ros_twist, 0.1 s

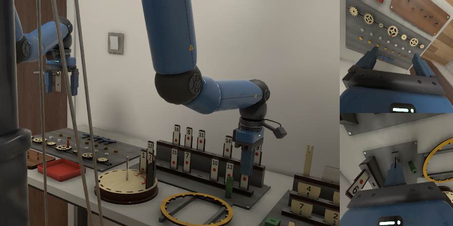R 448 -391 81, 0 0 -100, -96 26 0, 3. L 565 296 224, 0 0 -100, 0 100 0, 94. Base. Camera -555 -462 455, 93 29 -22, 31 -95 6

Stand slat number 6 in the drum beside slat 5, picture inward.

right_twist: {linear: {x: 0.000, y: 0.000, z: 0.030}, angular: {x: 0.00, y: 0.00, z: 0.00}}
right_gripper: {position: 0.000}
left_twist: {linear: {x: 0.000, y: 0.000, z: 0.000}, angular: {x: 0.00, y: 0.00, z: 0.00}}
left_gripper: {position: 0.094}
cmd_vel: {linear: {x: 0.000, y: 0.000}, angular: {z: 0.00}}
